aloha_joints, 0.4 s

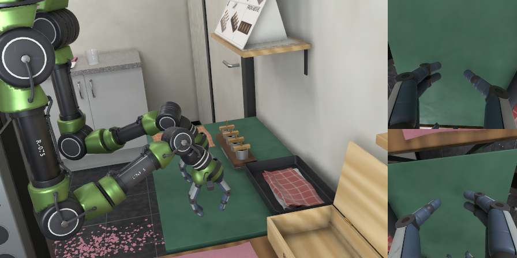R joints -21 -7 117 -14 -73 -159, 459 -103 53, 0 0 -100, -100 1 0, 43, tips 0 -31 146, 12 29 147, -12 29 147. L joints -21 -7 117 -15 -73 -159, 459 102 53, 1 0 -100, 100 0 1, 42, tips 0 30 145, 12 -29 147, -12 -29 146. Torso joints 627. Base. Camera 308 -1084 695, 12 92 -37, 98 -17 -10
[-0.374, -0.117, 2.043, -0.255, -1.266, -2.773, 0.34, 0.000, 0.030, 0.145, 0.012, -0.029, 0.147, -0.012, -0.029, 0.146, -0.369, -0.115, 2.046, -0.250, -1.273, -2.776, 0.34, 0.000, -0.031, 0.146, 0.012, 0.029, 0.147, -0.012, 0.029, 0.147, 0.627, 0.000, 0.000, 0.000]

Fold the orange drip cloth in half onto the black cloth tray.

[-0.364, -0.117, 2.043, -0.245, -1.266, -2.781, 0.33, 0.000, 0.030, 0.145, 0.012, -0.029, 0.147, -0.012, -0.029, 0.146, -0.376, -0.112, 2.044, -0.256, -1.277, -2.771, 0.34, 0.000, -0.031, 0.146, 0.012, 0.030, 0.147, -0.012, 0.029, 0.146, 0.627, 0.000, 0.022, 0.000]
